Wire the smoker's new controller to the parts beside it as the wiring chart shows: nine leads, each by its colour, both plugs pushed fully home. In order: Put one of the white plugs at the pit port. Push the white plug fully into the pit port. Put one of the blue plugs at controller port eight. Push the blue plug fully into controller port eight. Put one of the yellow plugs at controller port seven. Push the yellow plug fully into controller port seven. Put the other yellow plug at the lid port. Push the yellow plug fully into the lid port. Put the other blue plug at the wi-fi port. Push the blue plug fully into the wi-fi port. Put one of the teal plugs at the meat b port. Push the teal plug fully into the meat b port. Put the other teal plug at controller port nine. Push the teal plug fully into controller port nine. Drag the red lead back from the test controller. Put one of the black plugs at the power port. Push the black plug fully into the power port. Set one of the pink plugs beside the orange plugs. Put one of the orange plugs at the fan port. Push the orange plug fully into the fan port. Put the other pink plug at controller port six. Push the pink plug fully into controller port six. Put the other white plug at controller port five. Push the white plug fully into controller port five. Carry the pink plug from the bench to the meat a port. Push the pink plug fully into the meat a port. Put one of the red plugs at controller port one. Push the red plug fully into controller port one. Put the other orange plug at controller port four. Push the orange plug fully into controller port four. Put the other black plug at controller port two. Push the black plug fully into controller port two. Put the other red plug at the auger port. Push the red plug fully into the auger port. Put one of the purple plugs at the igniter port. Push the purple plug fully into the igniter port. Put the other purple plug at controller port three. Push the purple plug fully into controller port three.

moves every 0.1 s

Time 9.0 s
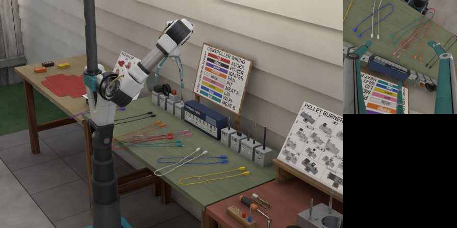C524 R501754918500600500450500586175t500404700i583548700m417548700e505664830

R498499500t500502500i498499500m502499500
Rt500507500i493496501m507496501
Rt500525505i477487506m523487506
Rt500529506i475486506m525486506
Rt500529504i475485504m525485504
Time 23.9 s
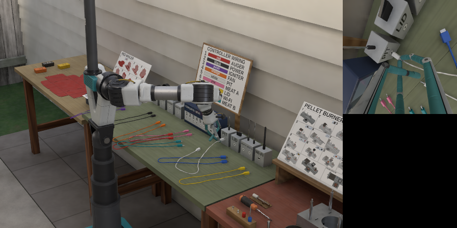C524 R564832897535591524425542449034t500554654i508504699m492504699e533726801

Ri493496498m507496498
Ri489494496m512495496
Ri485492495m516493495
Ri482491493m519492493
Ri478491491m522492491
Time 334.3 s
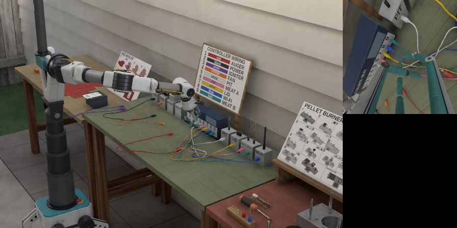C524 R537819914535591523425542449046t500553654i516508700m484509699e441730846

hold
hold
hold
hold
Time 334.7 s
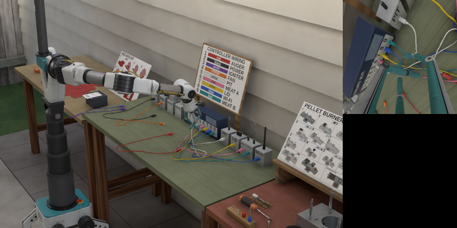C524 R538821912535591524425542450046t500553654i516508700m484509699e441730846

R490497498 B500500500
R483498491500501500500
R473499481500504500500
R465499474500506500500
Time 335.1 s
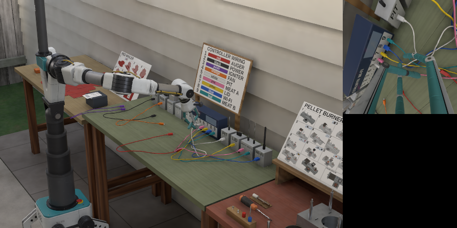C524 R534820910535591523424542450046t500553654i516508700m484509699e439729842

R456500470500508500500
R450500466500508500500
R446501463500508500500
R445500461500508500500
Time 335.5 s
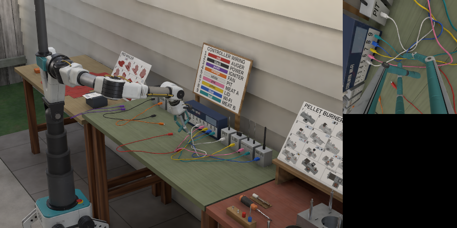C524 R521821899538590520421543457046t500553654i516508700m484509699e427731829

R445501461500508500500
R445501462500508501500
R446503462499508501500
R448506464499508501500e447519470
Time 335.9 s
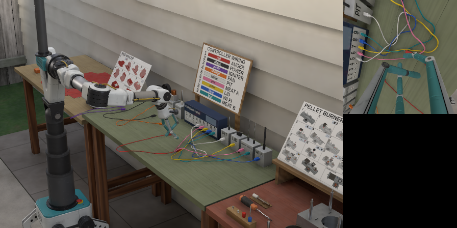C524 R504821887539590517417543464046t500553654i516508700m484509699e411735816

R454510468499508500500
R462513475500507500500
R474514483500505500500
R483514490500503501500
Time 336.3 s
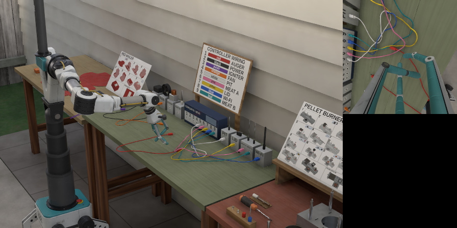C524 R492825877541590514415543470046t500553654i516508700m484509699e398740809

R491509495
hold
hold
hold
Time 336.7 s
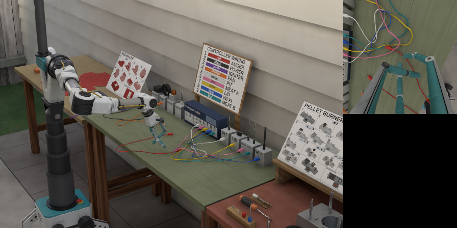C524 R490828876540591513414542471046t500553654i516508700m484509699e396740808

hold
R499499501
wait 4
R499499501
R499499502
hold
hold
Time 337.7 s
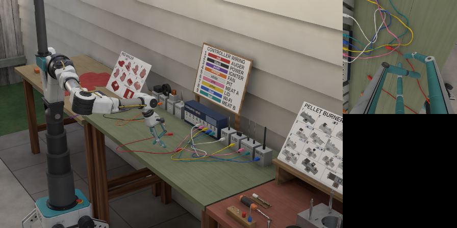C524 R490828876540591513414542471046t500553654i516508700m484509699e397740808

hold
Ri496498500m504498500
hold
hold
